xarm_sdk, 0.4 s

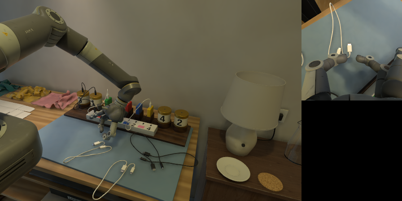R 545 46 61, -36 39 -85, 64 76 8, 22, tips 0 -24 158, 30 124 157, 0 22 160, -30 124 158. Base. Camera -74 -423 627, 84 30 -45, 36 -93 4
arm.set_servo_cartesian([545.4, 46.4, 60.6, 174.8, -31.8, 142.7])
arm.set_gripper_position(125)
arm.move_thumb(0.0, -24.1, 157.8)
arm.move_index(30.3, 124.1, 157.4)
arm.move_middle(0.0, 21.6, 160.2)
arm.move_ring(-30.3, 123.5, 158.1)
base.move(0.0, 0.0, 0.0)

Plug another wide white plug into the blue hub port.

arm.set_servo_cartesian([542.6, 49.6, 56.1, 174.9, -31.6, 147.1])
arm.set_gripper_position(122)
arm.move_thumb(0.0, -24.0, 157.8)
arm.move_index(30.3, 124.4, 157.2)
arm.move_middle(0.0, 21.6, 160.3)
arm.move_ring(-30.3, 125.3, 156.1)
